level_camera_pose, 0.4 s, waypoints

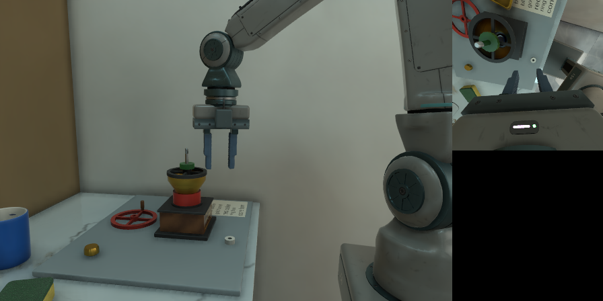R -11 133 626, -1 100 1, 98 1 18, 38. Camera 316, 0 17 99, 100 -1 0
R497533407499600501598501518038

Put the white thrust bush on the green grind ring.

R503564403500600500598500518038
